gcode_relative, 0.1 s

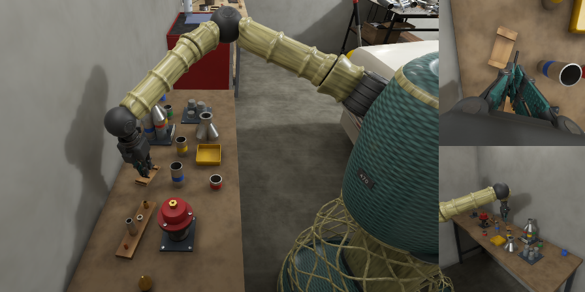R 806 -307 97, -12 -15 -98, -88 47 3, 5. Camera 688 374 735, -17 -75 -64, -98 22 0

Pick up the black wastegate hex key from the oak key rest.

G91 G1 X-8.5 Y18.7 Z11.8 A8.5 B-3.9 C1.2 S0.0
